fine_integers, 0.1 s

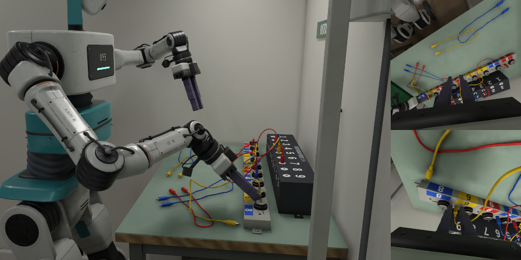R 602 -52 834, 69 16 -71, -24 97 0, 22. L 397 287 1029, 32 -12 -94, 35 94 0, 22. Base. Camera 551 -1053 1251, -12 97 -22, 99 12 1
60230,-5200,83361,-2822,23439,1129,2239,39698,28721,102920,4976,27543,-824,2206,0,0,0

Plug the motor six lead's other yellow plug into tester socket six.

58764,-5678,84829,-3992,23282,479,2239,39688,28721,102917,4974,27543,-823,2206,6,-8,-4
